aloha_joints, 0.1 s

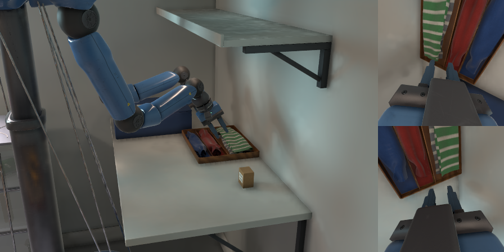R joints -29 18 86 -16 -79 -57, 597 6 125, 50 -3 -87, 87 -6 50, 32. L joints 5 12 95 4 -77 -98, 615 243 123, 49 -3 -87, -87 6 -50, 32. Torso joints 746. Base. Camera 44 -1380 709, 27 90 -35, 96 -29 -1
[0.080, 0.206, 1.652, 0.073, -1.344, -1.718, 0.34, -0.511, 0.319, 1.497, -0.279, -1.374, -0.996, 0.34, 0.746, 0.000, 0.000, 0.000]

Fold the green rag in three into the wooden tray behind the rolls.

[0.064, 0.142, 1.772, 0.063, -1.413, -1.698, 0.38, -0.506, 0.241, 1.642, -0.266, -1.453, -1.022, 0.37, 0.746, 0.000, 0.000, 0.000]
